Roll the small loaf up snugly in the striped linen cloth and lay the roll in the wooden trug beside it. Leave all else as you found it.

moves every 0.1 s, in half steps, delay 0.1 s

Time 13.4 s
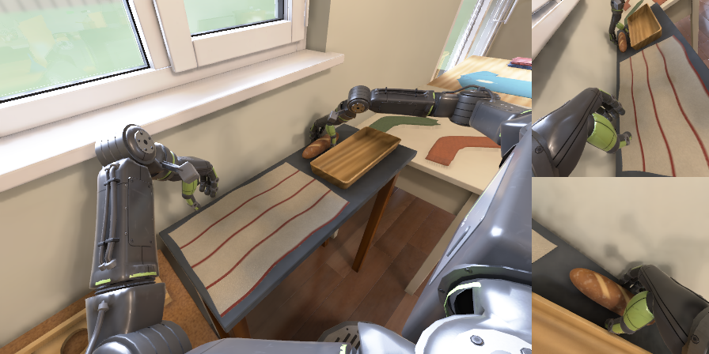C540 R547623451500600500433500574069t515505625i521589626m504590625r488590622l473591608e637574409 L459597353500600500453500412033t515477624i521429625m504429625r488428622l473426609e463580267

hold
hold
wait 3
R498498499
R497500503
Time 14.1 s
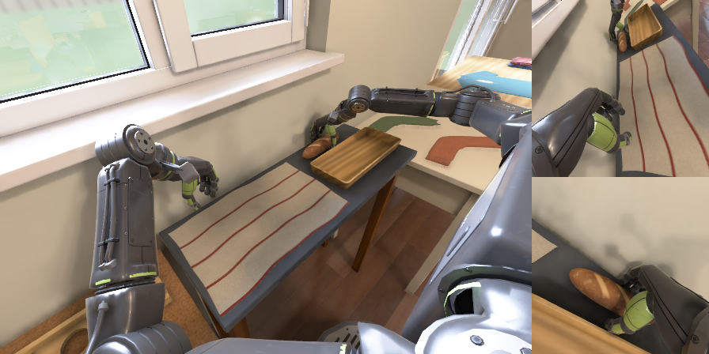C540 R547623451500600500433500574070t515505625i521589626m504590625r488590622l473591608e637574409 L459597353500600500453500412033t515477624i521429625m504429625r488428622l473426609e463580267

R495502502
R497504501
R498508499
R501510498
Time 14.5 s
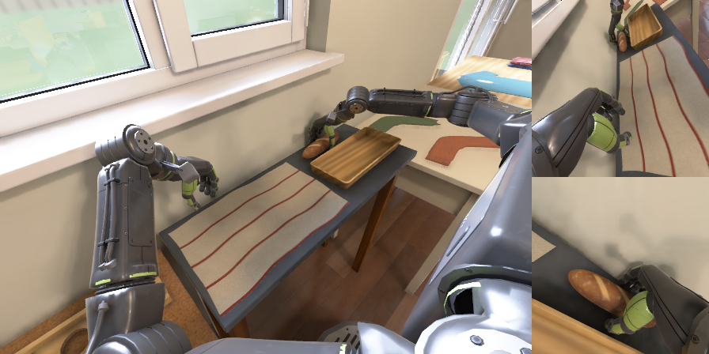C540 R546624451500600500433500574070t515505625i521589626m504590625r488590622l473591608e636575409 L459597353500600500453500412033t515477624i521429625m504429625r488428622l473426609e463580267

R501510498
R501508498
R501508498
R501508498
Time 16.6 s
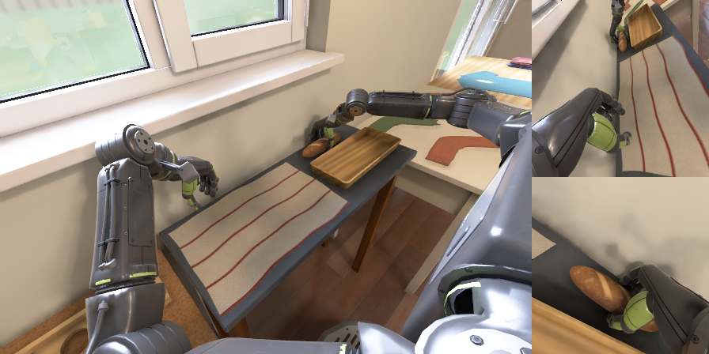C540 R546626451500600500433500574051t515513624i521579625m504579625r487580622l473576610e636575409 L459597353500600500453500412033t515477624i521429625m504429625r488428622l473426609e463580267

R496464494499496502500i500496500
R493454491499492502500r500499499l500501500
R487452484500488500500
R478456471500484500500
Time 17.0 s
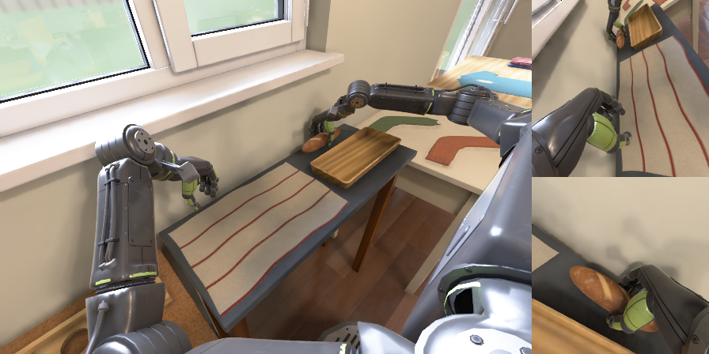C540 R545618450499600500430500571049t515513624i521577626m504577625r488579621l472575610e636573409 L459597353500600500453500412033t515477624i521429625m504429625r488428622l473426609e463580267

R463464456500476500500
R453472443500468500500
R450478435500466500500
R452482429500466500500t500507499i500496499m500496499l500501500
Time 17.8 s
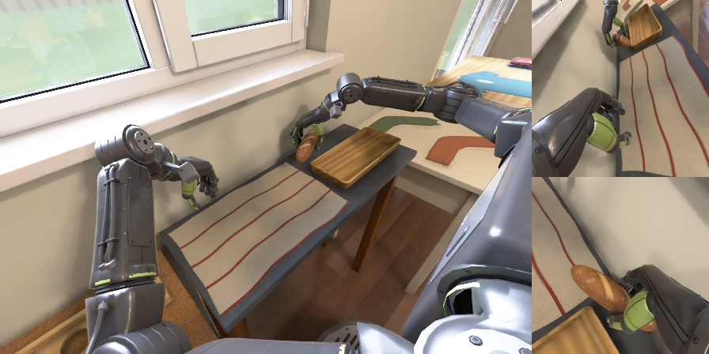C540 R528609421500600500404500528047t515514624i521576625m504577625r488578621l472577610e626572411 L459597353500600500453500412033t515477624i521429625m504429625r488428622l473426609e463581267

R486498416497464501500
R486496416498464499500
R486498417500466500500
R483500419500466500500
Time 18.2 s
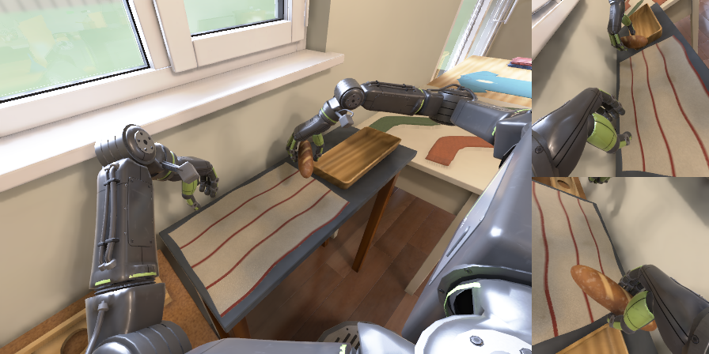C540 R525609406500600500400500504047t515514624i521576625m504577625r488578621l472577610e624574411 L459597353500600500453500412033t515477624i521429625m504429625r488428622l473426609e463581267

R475504426500464500500
R467508436499464502500e452506499
R460512446497464501500
R454516454498464499500
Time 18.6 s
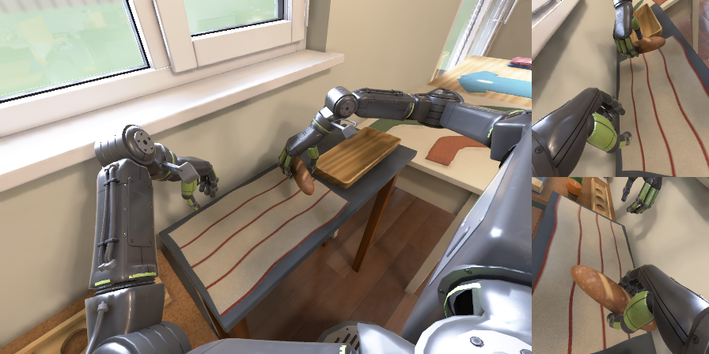C540 R517611389500600500404500474047t515514624i521576625m504576625r488578621l472577610e613576411 L459597353500600500453500412033t515477624i521429625m504429625r488428622l473426609e463581268

R453518458500466500500
R454518456500466500500
R457518459500466500500
R459520463499468502500
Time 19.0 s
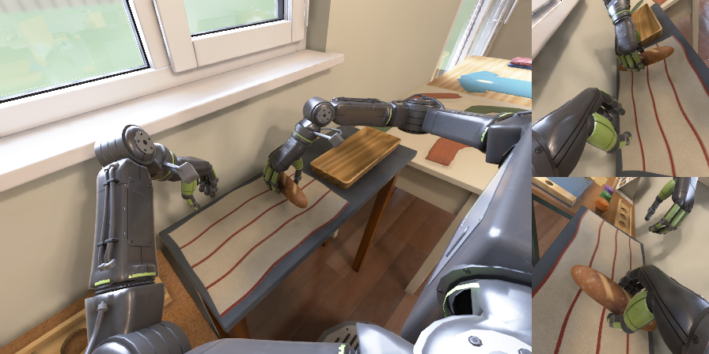C540 R507615381501600499412500452047t515514624i521576625m504576625r488578621l472577610e602578409 L459597353500600500453500412033t515477624i521429625m504429625r488428622l473426609e463581267

R469524471499472502500t499506500m500496499l500501500
R480526481500478500500
R490526487502482501500
R495524491501486503500
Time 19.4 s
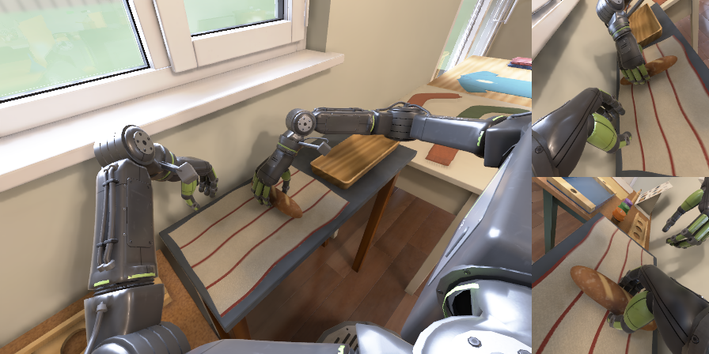C540 R501621376501600499424500436047t514514624i521576625m504576625r488578621l472578610e591582405 L459597353500600500453500412033t515477624i521429625m504429625r488428622l473426609e463581267

R498518495499490502500
R499510497500494500500
R501504498
hold
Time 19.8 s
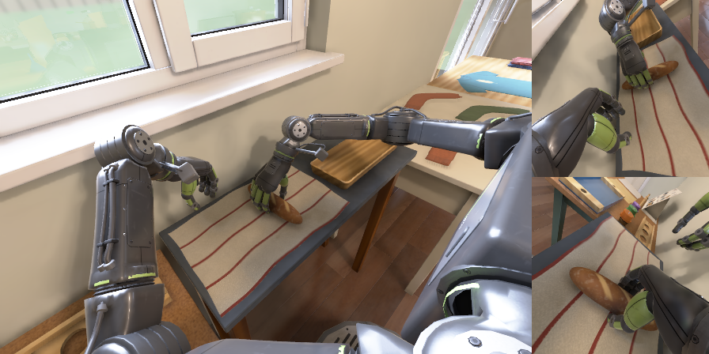C540 R500625375500600500428500430047t514514624i521576625m504576625r488578621l472578610e589584403 L459597353500600500453500412033t515477624i521429625m504429625r488428622l473426609e463581267

hold
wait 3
R504496502
hold
hold
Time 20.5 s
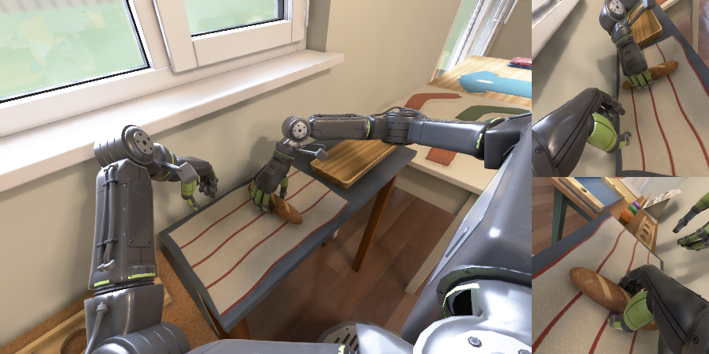C540 R500625375500600500428500430047t514514624i521576625m504576625r488578621l472578610e589584403 L459597353500600500453500412033t515477624i521429625m504429625r488428622l473426609e463581267

R503498499
hold
Rt501505500i500498500m500497500l500501500
R503496499t500502500i500499500m500499500 L504500506
R503494499t500499500i500501500m500501500r500501500 L503502512
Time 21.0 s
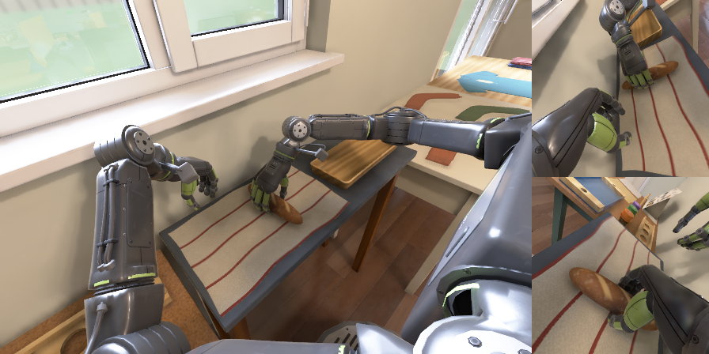C540 R500625375500600500428500430047t514514624i521576625m504576625r488578621l472578610e589584403 L459597353500600500453500412033t515477624i521429625m504429625r488428622l473426609e463581267

Rt500497500i500503500m500503500r500504500l500503500 L505504524500502500500
R502492501t500495500i500505500m500505500r500506500l500504500 L505506533
R502482501t500492500i500509500m500509500r500507500l500509500 L508508538500502500500
R503472499t500495500 L507510540
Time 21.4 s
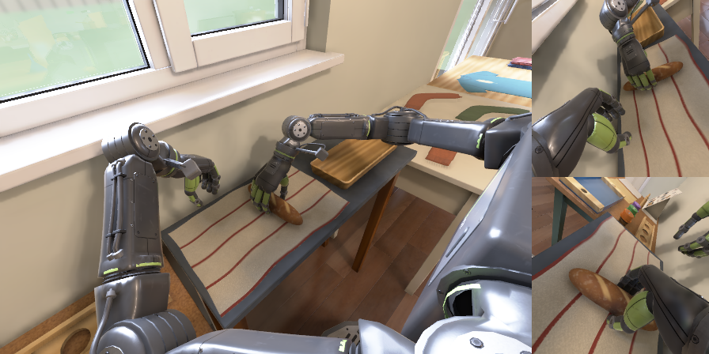C540 R500625375500600500428500430053t514511624i521579625m504579625r488582621l472581610e589584403 L459599358500600500453500412033t515477624i521429625m504429625r488428622l473426609e464581272

R507456499t501498500 L506510542499502502500
R513444501l500501500 L506510542501504503500
R533448504e523474517 L511508544
R559460504e547478522 L520510545500502500500
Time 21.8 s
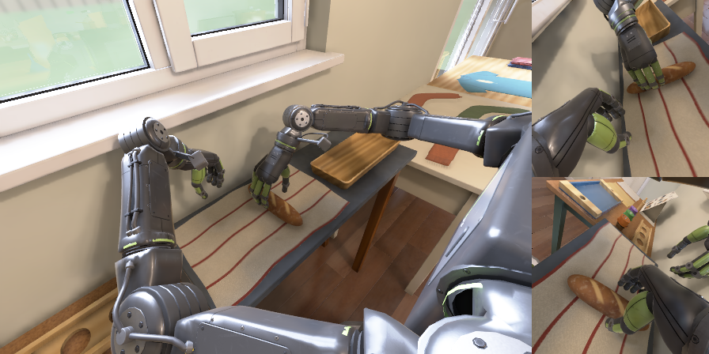C540 R501616375500600500428500430065t515507624i521586625m504586625r487586621l472588610e589580405 L460602367500600500451500413033t515477624i521429625m504429625r488428622l473426609e466580281

R583476505500502500500 L537510551
R599490508500506500500l500501500 L553510558
R478504501500500500500 L500498500
R433504495
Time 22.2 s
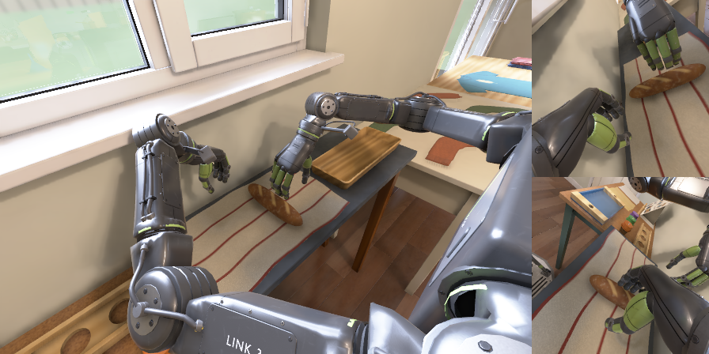C540 R518610376500600500427500432065t515507624i521586625m504586625r487586621l472589609e605577410 L463603373500600500450500413033t515477624i521429625m504429625r488428622l473426609e468579286

hold
R497498497
L501498498
R504498500 L504498500
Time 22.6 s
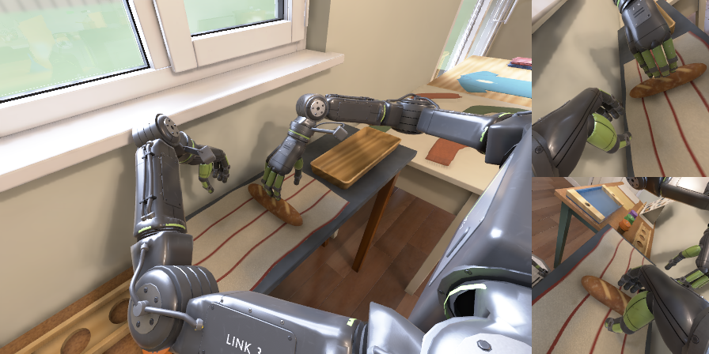C540 R509611376500600500428500431065t515507624i521586625m504587625r488587621l472588609e597578408 L462603373500600500450500413033t515477624i521429625m504429625r488428622l473426609e468579286

R518496499 L510500502
R537494501 L520500504503500503500
R560494502500502500500 L534502512505500504500
R579498504500506500500 L545506522507500505500
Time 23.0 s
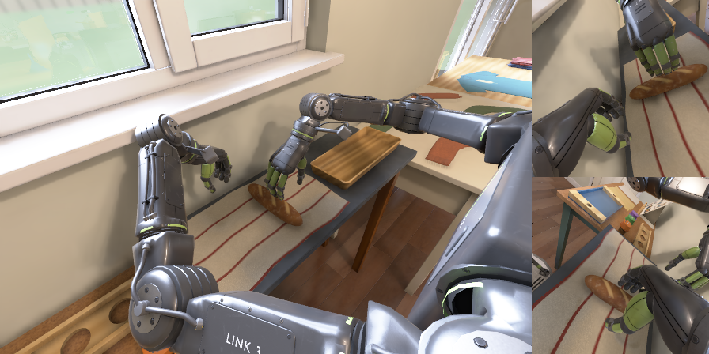C540 R513611376500600500428500431065t515507624i521586625m504587625r488587621l472588609e600578409 L464604374499600501450500413033t515477624i521429625m504429625r488428622l473426609e468580286

R589506506500512500500e594496510 L561508541
R588514508498520499500e601492504 L569508556503500503500
R582520507498524499500 L575510567
R569522506500522500500 L576512570502500501500
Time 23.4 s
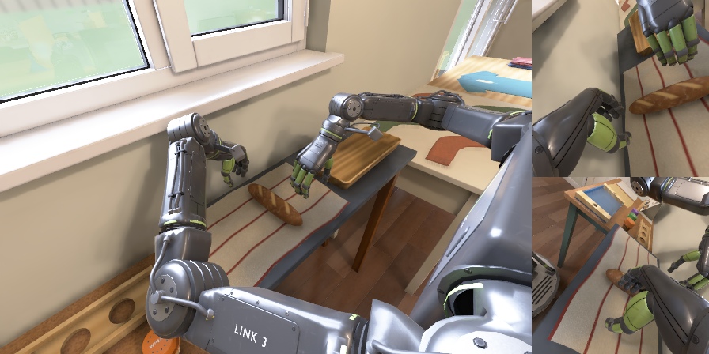C540 R531612377499600500421500438065t515507624i521586625m504587625r488587621l472588609e620577410 L476606383496600504450501413033t515477624i521429625m504429625r488428622l473426609e471583291

R549516502500518500500 L576514570
R530510500501512498500 L574518571
L572522570
L570524570
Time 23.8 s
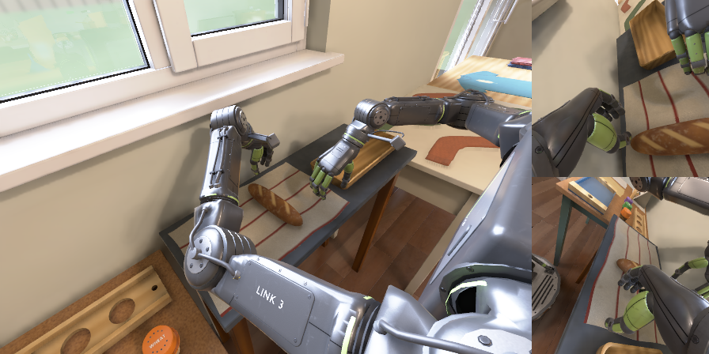C540 R543616378500600500414500449065t515507624i521586625m504587625r488587621l472588609e635576408 L493609399496600504450501413033t515477624i521429625m504429625r488428622l473426609e481583305

R499498497 L568524569501500498500e553476560
L562522559e543464551
L543514541500500500500e535468539
L526508525e526478525
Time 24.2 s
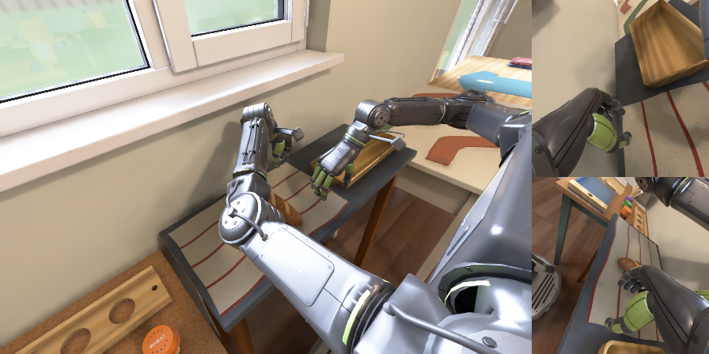C540 R543617378500600500414500450065t515507624i521586625m504587625r488587621l472588609e635576408 L510616415497600503450501414033t515477624i521429625m504429625r488428622l473426609e494577320

Le512488512
L501498498
hold
hold
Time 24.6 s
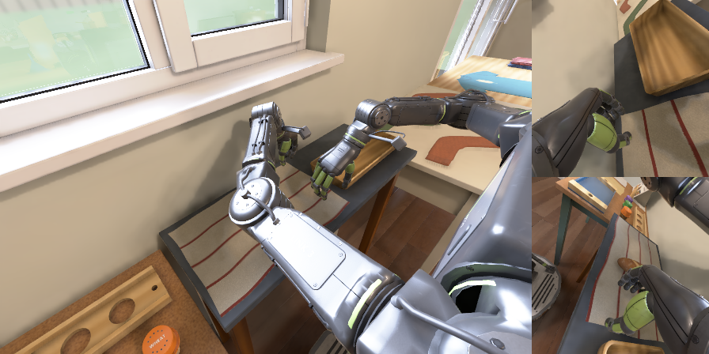C540 R543617378500600500414500450065t515507624i521586625m504587625r488587621l472588609e635576409 L512617418497600503450501414033t515477624i521429625m504429625r488428622l473426609e495575321

hold
hold
R499498497 L500496496
R498498495 L501494494
hold
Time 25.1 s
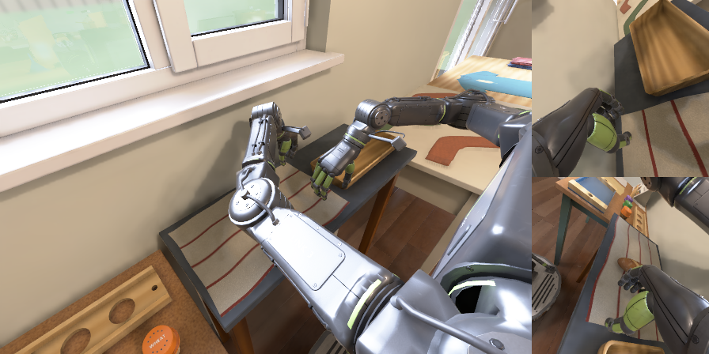C540 R543617378500600500414500450065t515507624i521586625m504587625r488587621l472588609e635576408 L512617417497600503450501414033t515477624i521429625m504429625r488428622l473426609e495575321

hold
L499498497
Rt500501500i500498500m500499500r500498501
R501500498t500512500i500488500m500488500r500488501l500490500 L502500496
R501502498i500488500r500488500 L502502496
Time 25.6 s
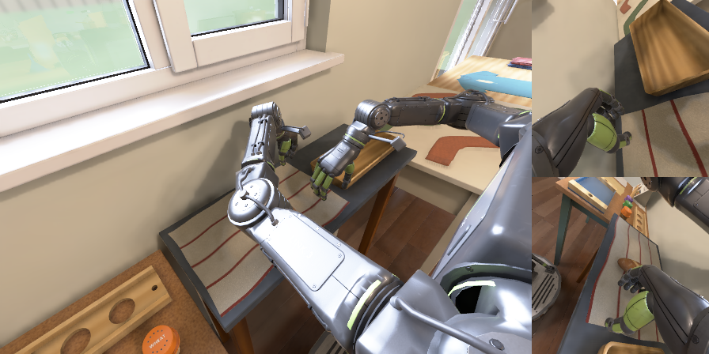C540 R543617378500600500414500450063t515507624i521585625m504586625r488585622l472588610e635576409 L512616417497600503450501413033t515477624i521429625m504429625r488428622l473426609e495575321

R503508497t500511500i500488500m500488500r500489500l500491499 L500508496499500497500e499494502
R506512496t500503500i500495500m500495500l500499499 L500512496e500494504
R506516496t500503500i500497500m500497500l500497500 L498516495498500499500e503498503
R506520496t500503500r500499500l500496500 L502520496497500497500e508500501
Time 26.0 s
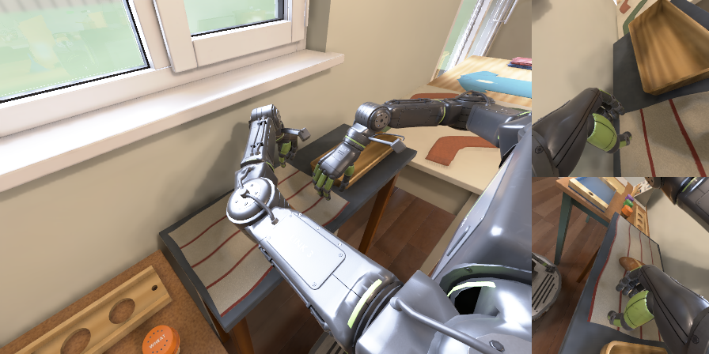C540 R543619378500600500414500450039t515519625i521572625m504573625r488573622l472578609e635577408 L512618417498600503450501413033t515477624i521429625m504429625r488428622l473426609e494575321

R508522497t500502500i500499500 L502522496e508502506
R506518496499502502500t500506499i500496500m500497500 L500520496499500497500e506502502
R506512496t500503500i500499500m500499500 L500514496e505500504
R503506497500500500500t500501500i500501500 L500508496498500499500e506496502
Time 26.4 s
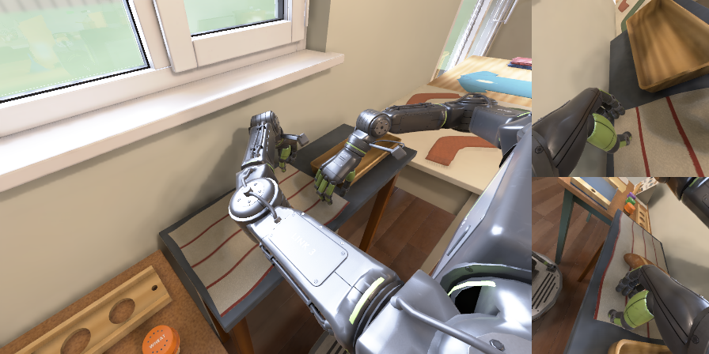C540 R545623378500600500413500450034t515522624i521571625m504571625r488572622l472574609e638578407 L512623417500600501450501414033t515477624i521429625m504429625r488428622l473426609e495575321

R502504496m500501500
hold
hold
Rt500499500
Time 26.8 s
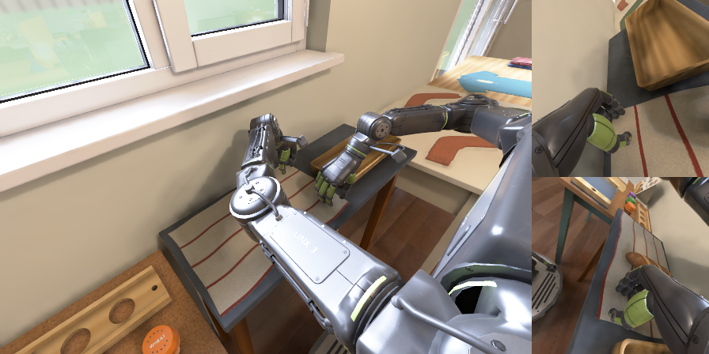C540 R545625378500600500413499450033t515523624i521571625m504571625r488572622l472574609e638578407 L512625417500600500450500413033t515477624i521429625m504429625r488428622l473426609e495575322

R501502498 L502502496
R501506498 L502506494
R501510498 L502510494
R499512497 L500512496
R499512497 L499512497
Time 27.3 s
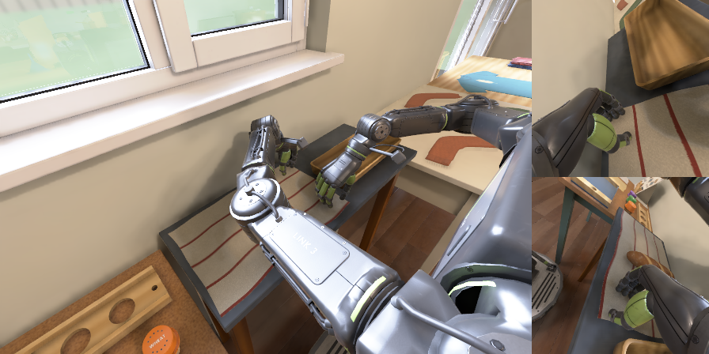C540 R545627378500600500413500450034t515522624i521571625m504571625r488572622l472574609e638579407 L512627416500600500450500413033t515477624i521429625m504429625r488428622l473426609e496576321

R501510498 L501508498
R502510496
hold
R501510498t500501500 Lt501500501m500500501
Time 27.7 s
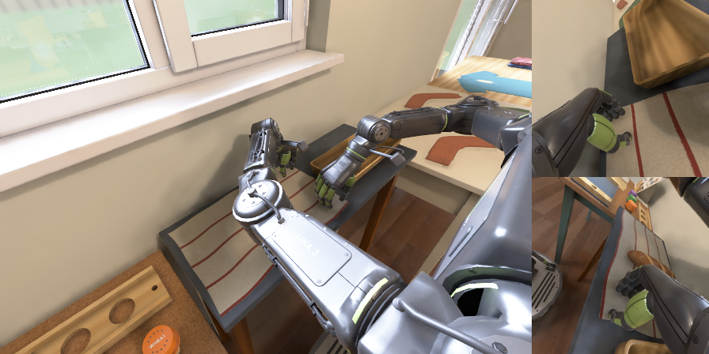C540 R545627378499600500413500450035t515521624i521571625m504571625r488572622l472574609e638579407 L512628417500600501450500413033t515478624i521430625m504429625r488428622l473426609e496576322

L500504496i500498501
Rt499502500
Ri500500501m501500500r500498500l500499500 Lt501499500i501500500m500501500r500501500l500501500
R499510497t500505500i500496500m500495500r500495500l500495500 L498506495t501494500i500506500m500505500r500505500l500505500
R498508495i500495500r500495500 L497506492
R496506494i500495500r500495500l500495500 L495506491m500505500r500505500l500505500
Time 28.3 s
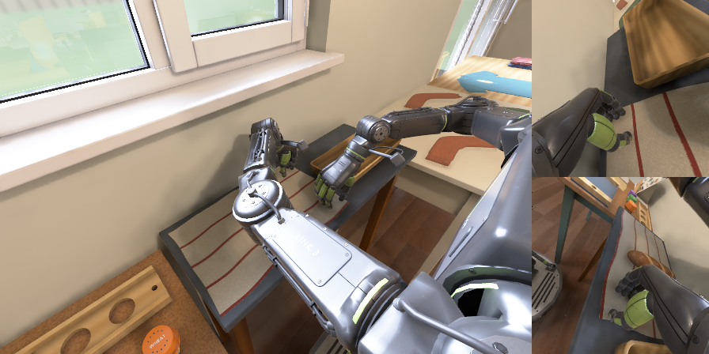C540 R545627378499600500413499450031t515523624i521569625m504569625r488569622l472571609e638579407 L512628416500600501450500414029t515476625i521432626m504431625r488431622l473428609e496576322

R494506493t500505500i500495500m500495500r500494500l500495500 L496508489t500494500i500506500m500505500r500505500l500505500
R494504493i500495500m500495500r500494500l500495500 L498506490t500494500i500506500m500505500r500505500l500505500
R496504494t500499500i500495500m500495500r500494500l500495500 L496506489i500506500m500505500r500505500l500505500
R496504494i500495500m500495500r500494500l500495500 L496508489t500494500i500506500m500505500r500505500l500505500
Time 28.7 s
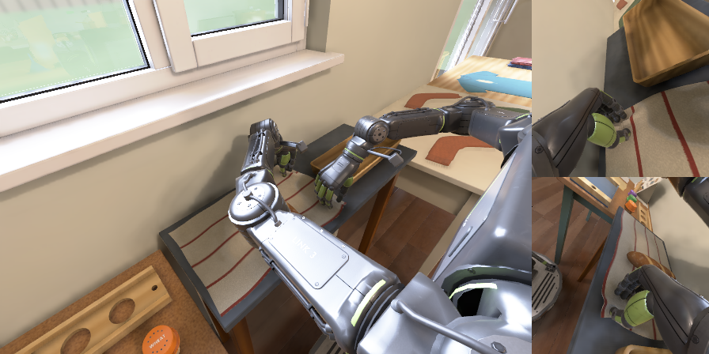C540 R543627377500600500413500450022t515526624i521563625m504562625r488562622l472565609e636580407 L511628415500600500450500414017t515470625i521439626m504438626r488437622l473435609e495577320

R496504494i500495500m500495500r500494500l500495500 L496508489t500494500i500506500m500505500r500505500l500505500
R496504494i500495500m500495500r500494500l500495500 L496508489t500494500i500506500m500505500r500505500l500505500
R493506495i500495500m500495500r500494500l500494500 L496508489t500493500i500507500m500506500r500505500l500505500
R493504495i500495500m500495500r500494500l500494500 L496508489t500493499i500507499m500506500r500505500l500505500
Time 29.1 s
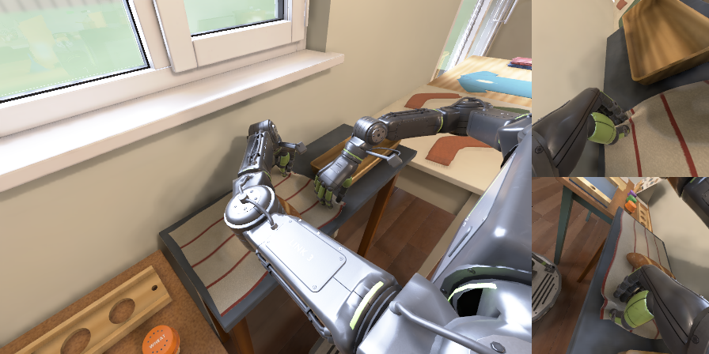C540 R542627376500600500413499450018t515523624i521556625m504556625r488554622l472558609e635581407 L511628414500600501450500414003t515464625i521446626m504445626r488444622l472441609e493577319

R496504494i500495500m500495500r500494500l500494500 L496508489t500493499i500507498m500506499r500505500l500505500
Ri500495500m500495500r500495499l501494500 L495506491m500506499r500506500l500505500
R499506497i500495499m500495500l501495500 Lt501497499i500504499m500504499r500506500l500506500
Rt500505500i500497499m500499500 L498508495t501491497i499507498m500502499
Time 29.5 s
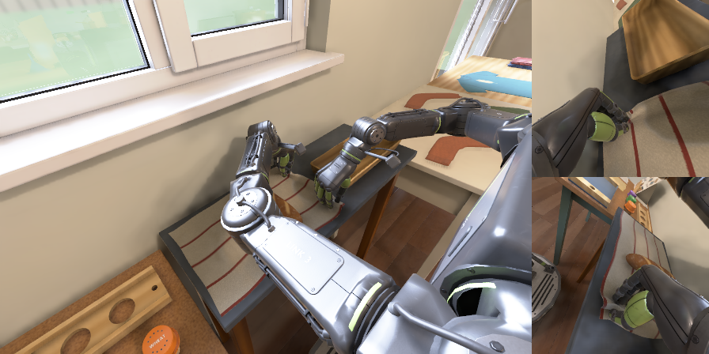C540 R541627376499600500413499450013t515523624i521551626m504551625r487548622l472551610e634581407 L510628413500600501450500414000t514461625i522447626m504449626r488450622l472447609e492578318

R502504496t501512498i500496498m500498499 L498508495t502484494i498511496m500503497
Rt501519496i499494498m501497498 Lt502479492i498513495m500505497
Rt502521495i499492497m501495498
hold
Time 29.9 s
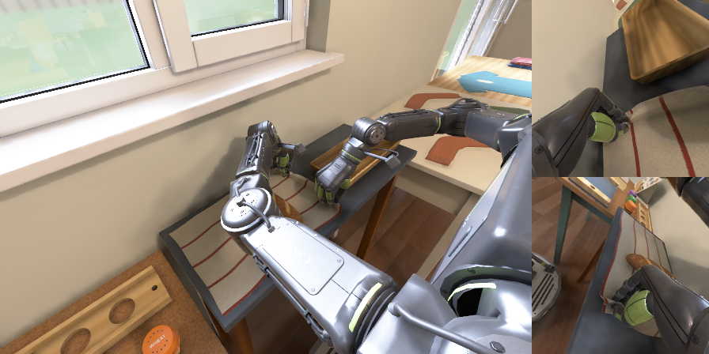C540 R541627376500600500413500450000t515534623i520547624m505548624r487547621l473549609e634581407 L510628413500600500450500414000t514461625i521448626m503449625r488453622l472451609e492578318

Ri500492496m500496498 Lm501504498
Rt502514496i500491496m500495498
R499498497 L498504495
R499492497i498491496 L496496494
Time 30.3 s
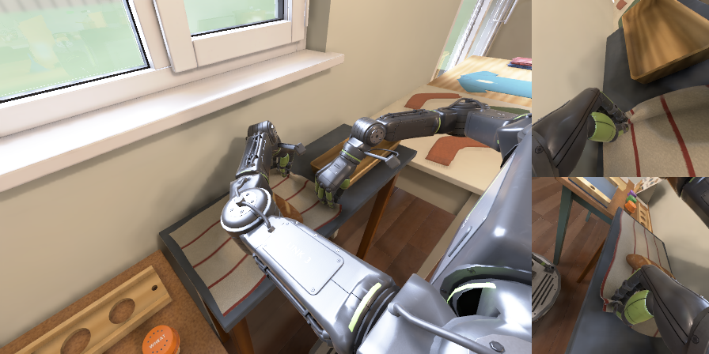C540 R541627376500600500413500450000t515535623i523547625m504547625r487547621l473549609e634581407 L510628413500600500450500414000t514461625i521448626m504449625r488453622l472451609e492578318

R495480496 L496484489502500501500e484488491
R491464492i497490496m500495498 L495466487505500504500
R484450487 L489452480507500505500
R476442479t502514496 L481442474505500504500
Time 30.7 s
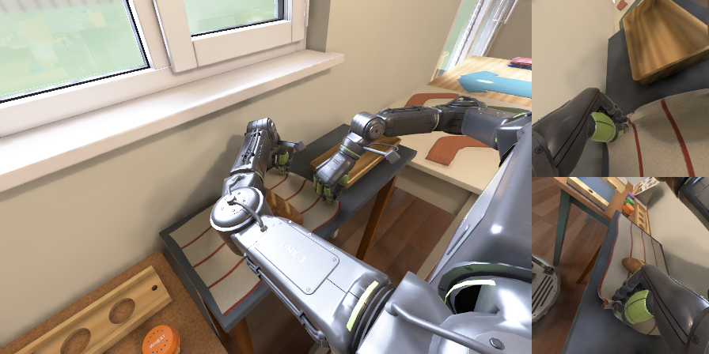C540 R539621375500600500413500450000t514535623i520547625m504546625r487547621l473549609e631579408 L508622411498600503450501414000t514461625i521448626m504449625r488453622l472451609e486574315

R467440470t502515495 L468440469503500503500
R457444464 L459442463504500502500
R450450459 L454450456
R446456453 L447456451
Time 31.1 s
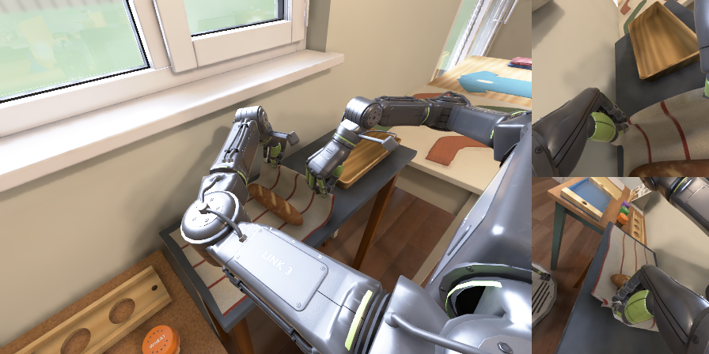C540 R532610369500600500413500450000t514535624i520547625m503546625r487547621l473549609e622578410 L501611405496600505450503414000t514461625i521448626m504449625r488453622l472451609e480571309

R443468449 L445468450e465488454
R443484449 L445482450500500500500e468492453
R445498450 L445498450e473500458
R449508452 L448508454
